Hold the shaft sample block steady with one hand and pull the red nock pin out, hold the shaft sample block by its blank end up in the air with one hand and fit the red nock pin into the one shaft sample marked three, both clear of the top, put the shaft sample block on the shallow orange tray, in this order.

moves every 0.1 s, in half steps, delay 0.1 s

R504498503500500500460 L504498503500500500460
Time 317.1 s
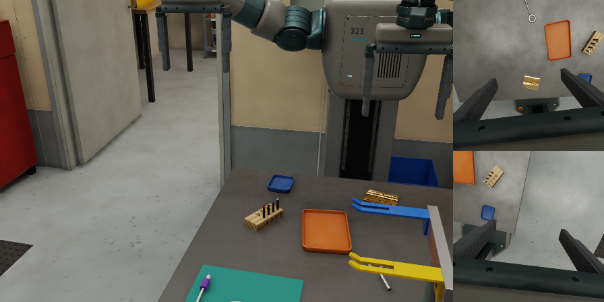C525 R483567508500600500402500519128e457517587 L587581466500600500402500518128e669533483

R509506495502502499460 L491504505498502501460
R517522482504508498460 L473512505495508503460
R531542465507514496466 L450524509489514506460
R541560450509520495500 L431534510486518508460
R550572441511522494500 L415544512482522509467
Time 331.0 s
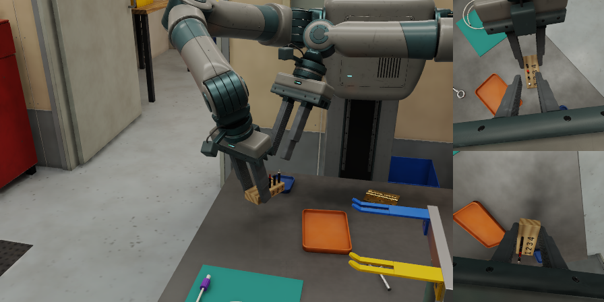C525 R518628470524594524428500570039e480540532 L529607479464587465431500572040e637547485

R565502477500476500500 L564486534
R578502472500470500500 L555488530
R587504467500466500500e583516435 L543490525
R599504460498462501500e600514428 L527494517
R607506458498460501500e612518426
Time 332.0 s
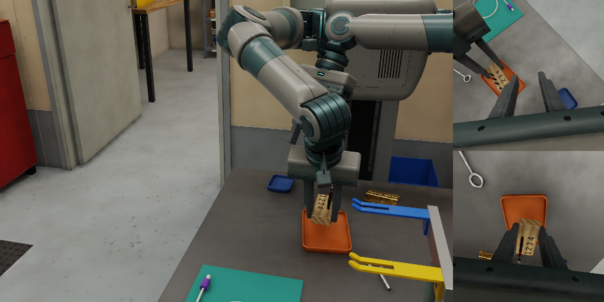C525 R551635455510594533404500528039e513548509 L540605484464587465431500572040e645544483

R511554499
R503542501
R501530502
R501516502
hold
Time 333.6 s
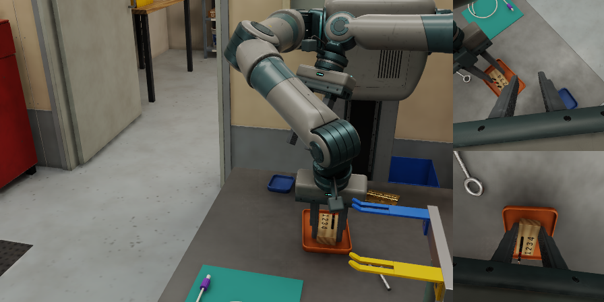C525 R552644455508594533403500525039e515554508 L540606484464587465431500572040e645545483

R502494504
R502490504
R502478504
R501460502
R502432499e507468501
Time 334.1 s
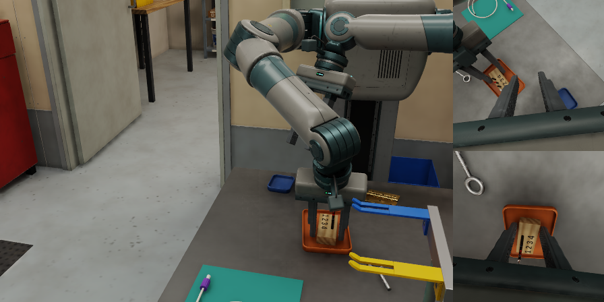C525 R552642455508594533403500525047e515552508 L540606485464587465431500572040e645545483

R500410496500500500523e512456501
R500402496e514450501
R501412497
R500440500
hold
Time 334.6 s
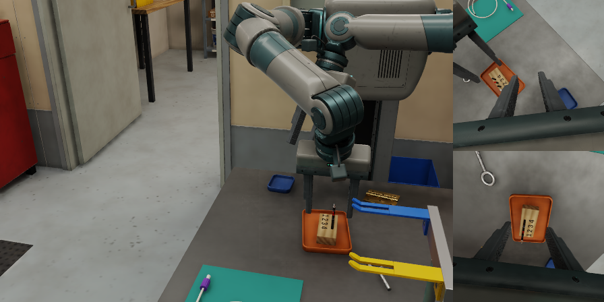C525 R552625453508594533403500525070e515542509 L540606485464587465431500572040e645544483

R501488502
hold
hold
hold
hold
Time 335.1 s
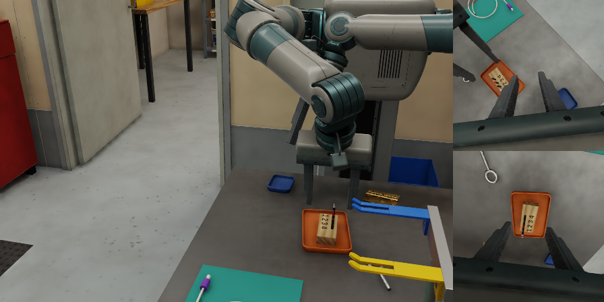C525 R552623453508594533403500525070e515542509 L540606485464587465431500572040e645544483

hold
hold
hold
hold
hold
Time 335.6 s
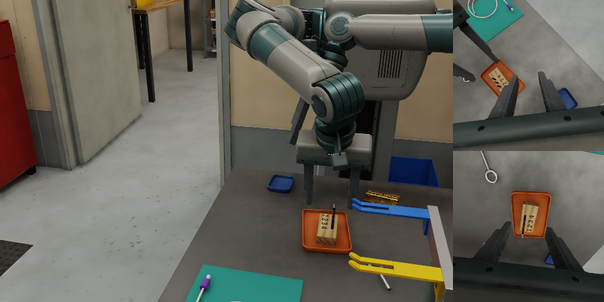C525 R552623453508594533403500525070e515542509 L540606485464587465431500572040e645544483

done
